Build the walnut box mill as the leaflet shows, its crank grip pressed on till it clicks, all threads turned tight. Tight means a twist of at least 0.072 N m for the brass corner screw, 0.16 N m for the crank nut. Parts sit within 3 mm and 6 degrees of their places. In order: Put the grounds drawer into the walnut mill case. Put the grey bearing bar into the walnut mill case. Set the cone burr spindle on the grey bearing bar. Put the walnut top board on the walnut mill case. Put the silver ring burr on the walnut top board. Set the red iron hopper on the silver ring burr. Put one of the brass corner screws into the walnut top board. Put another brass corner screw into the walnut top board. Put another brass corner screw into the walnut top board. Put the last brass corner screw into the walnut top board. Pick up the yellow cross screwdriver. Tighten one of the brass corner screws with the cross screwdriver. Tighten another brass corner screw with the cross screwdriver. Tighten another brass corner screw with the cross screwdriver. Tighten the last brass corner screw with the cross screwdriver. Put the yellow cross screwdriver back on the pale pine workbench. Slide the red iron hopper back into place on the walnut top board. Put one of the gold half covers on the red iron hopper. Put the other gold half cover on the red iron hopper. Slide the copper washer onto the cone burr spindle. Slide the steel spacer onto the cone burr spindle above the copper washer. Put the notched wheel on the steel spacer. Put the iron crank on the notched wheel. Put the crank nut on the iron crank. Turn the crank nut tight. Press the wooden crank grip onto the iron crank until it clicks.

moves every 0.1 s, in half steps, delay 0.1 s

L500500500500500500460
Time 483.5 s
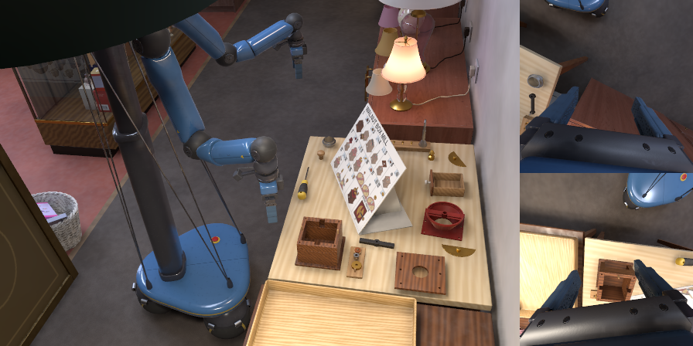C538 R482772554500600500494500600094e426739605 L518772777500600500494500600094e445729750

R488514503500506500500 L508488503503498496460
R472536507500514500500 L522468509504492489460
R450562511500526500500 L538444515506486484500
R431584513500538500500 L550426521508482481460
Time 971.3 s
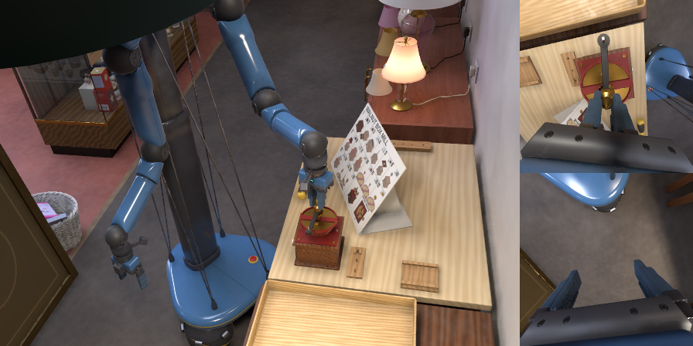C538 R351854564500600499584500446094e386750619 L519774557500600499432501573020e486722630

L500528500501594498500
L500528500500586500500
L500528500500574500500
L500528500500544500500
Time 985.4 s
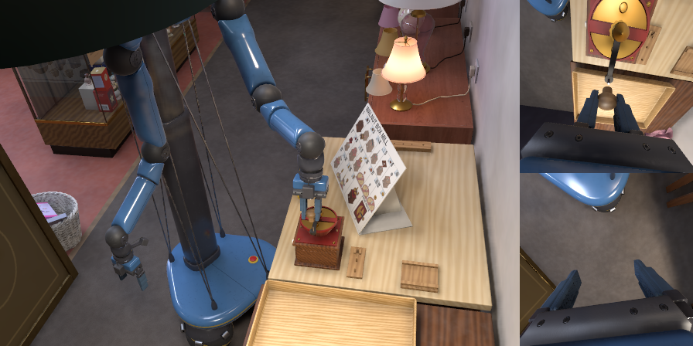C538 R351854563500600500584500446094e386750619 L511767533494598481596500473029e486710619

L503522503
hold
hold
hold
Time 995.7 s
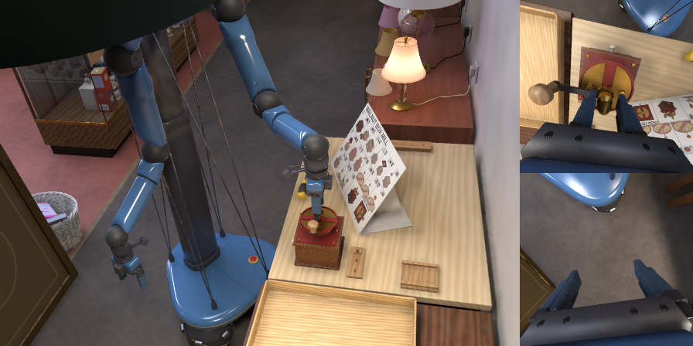C538 R351854564500600500584500446094e386750619 L519777558500600498525502597036e486724632

L500500500500500500464
hold
hold
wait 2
L500502500
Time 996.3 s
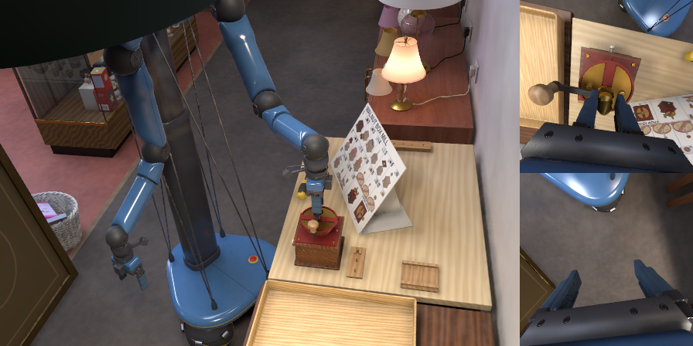C538 R351854564500600500584500446094e386750619 L519777558500600498525502597025e486724631

hold
hold
L500502500500500500510
hold
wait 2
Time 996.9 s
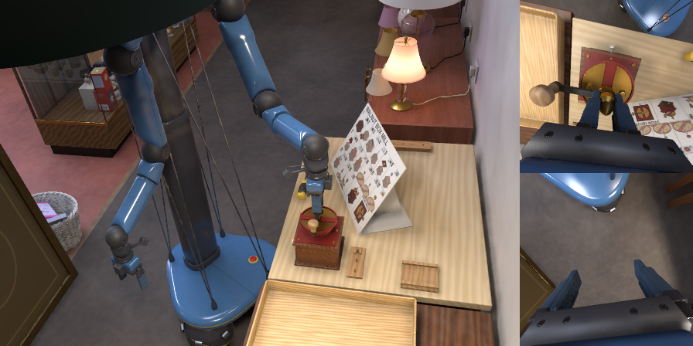C538 R351854564500600500584500446094e386750619 L519777558500600498525502597025e486723631

hold
hold
L500492500
L500480500
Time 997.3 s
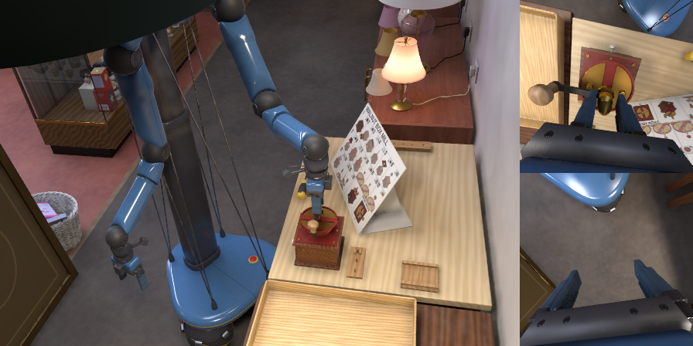C538 R351854564500600500584500446094e386750619 L519777558500600498525502597035e486724631

L500462500500500500525
L500442500
L495436509493500496500
L489444524482500491500
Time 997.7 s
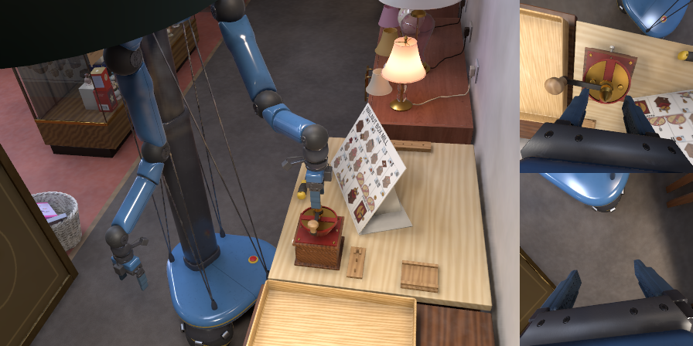C538 R351854564500600500584500446094e386750619 L519765558501600496525504597060e486724632

L483452537474500488500
L478460548467500486500
L474472561463500483500
L470482568461500483500
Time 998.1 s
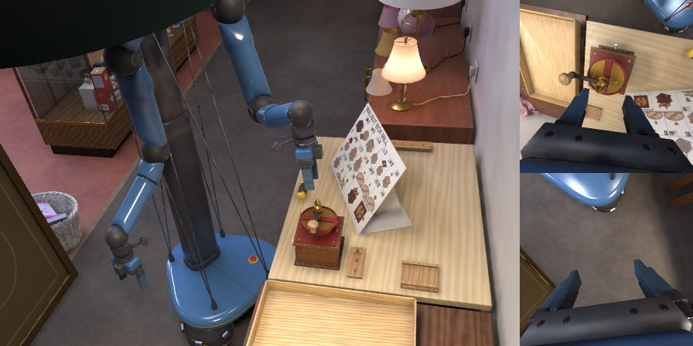C538 R351854564500600500584500446094e386750619 L514756568512595472527524593060e478738649

L467488570461500483500
L470492566465500484500
L477494550474500488500
L487498532485500494500
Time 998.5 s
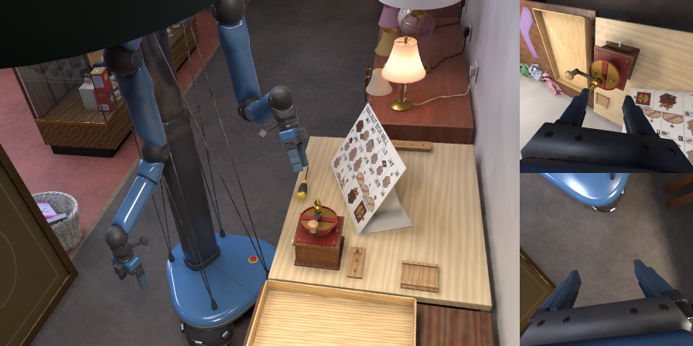C538 R351854564500600500584500446094e386750619 L508753582522583449531544585060e467748672

L494502513
hold
L501504498500500500500
L500502500
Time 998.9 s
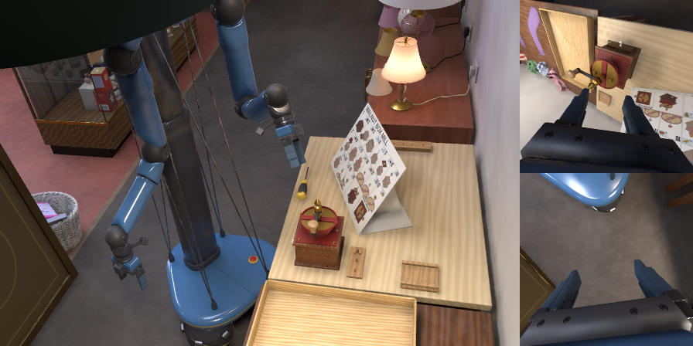C538 R351854564500600500584500446094e386750619 L507753583523582447531545583060e466749676

hold
hold
hold
hold
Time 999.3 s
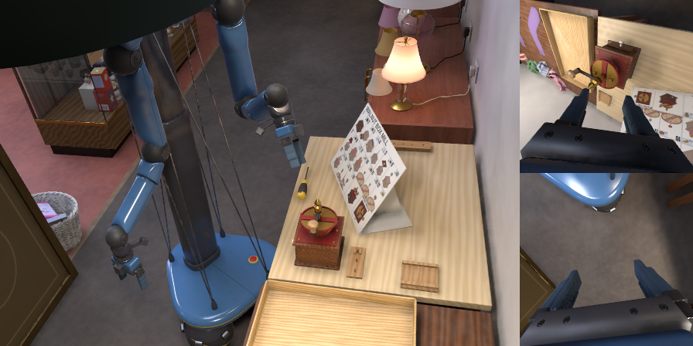C538 R351854564500600500584500446094e386750619 L507753584523582447531545583060e466749676

hold
hold
hold
hold
hold
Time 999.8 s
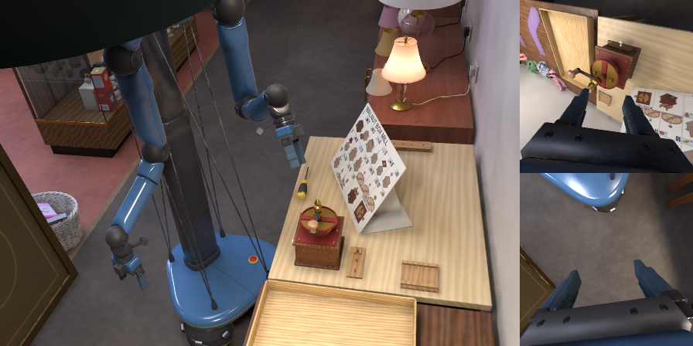C538 R351854564500600500584500446094e386750619 L507753583523582447531545583060e466749676

hold
hold
hold
hold
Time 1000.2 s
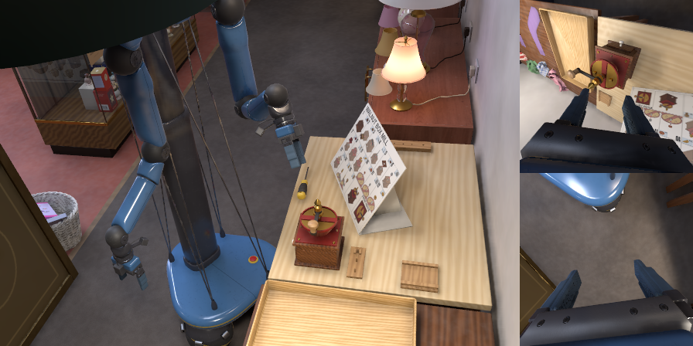C538 R351854564500600500584500446094e386750619 L507753583523582447531545583060e466749676

done
